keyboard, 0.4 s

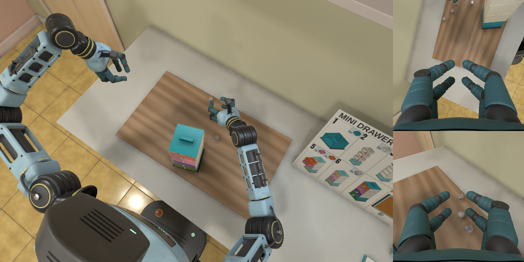R 83 896 462, -32 51 80, 93 2 37, 28, tips 18 -23 130, 19 22 130, -19 22 130, -19 -22 130. L -254 697 478, 41 91 6, -27 18 -95, 12, tips 19 14 131, 19 -14 131, -19 -15 131, -19 14 131. Base. Camera 1855, 0 93 36, 100 0 0

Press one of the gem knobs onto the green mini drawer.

R> a1 f22 w12 i2 q2 z5
